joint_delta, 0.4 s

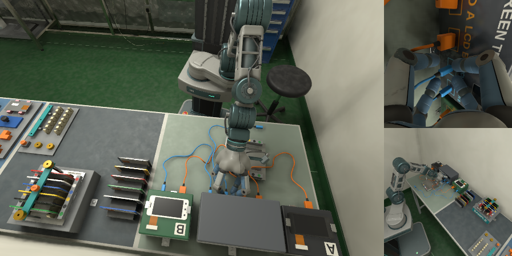R joints -70 55 21 113 3 3 45, 640 277 53, 68 12 -72, 65 -56 52, 35, tips 0 -32 157, 22 0 153, 0 22 153, -32 0 157. Torso joints 519. Base. Camera 822 217 689, -51 -18 -84, -34 94 0

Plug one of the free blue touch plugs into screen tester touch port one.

R500503494505498496496524t500500500i529500508m500525508r501500500 B500500500
